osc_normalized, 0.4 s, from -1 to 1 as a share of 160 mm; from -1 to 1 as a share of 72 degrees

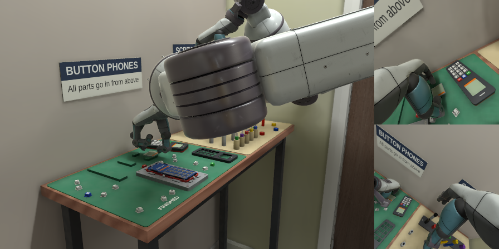R 711 -82 1058, 0 0 -100, 100 0 0, 119, tips 21 -14 152, 30 130 154, 6 130 155. L 801 153 819, 0 0 -100, -100 -5 0, 23, tips 24 -28 133, 25 -89 135, 9 -54 93. Camera 253 901 1146, 47 -84 -25, -87 -49 -1

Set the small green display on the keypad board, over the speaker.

[0.000, 0.000, 0.000, 0.000, 0.000, 0.000, -1.00, 0.000, 0.000, 0.000, 0.000, 0.000, 0.000, 0.000, 0.000, 0.000, 0.016, -0.006, -0.052, 0.000, 0.000, 0.000, 0.61, 0.000, 0.000, 0.000, 0.000, 0.000, 0.000, 0.000, 0.000, 0.000]
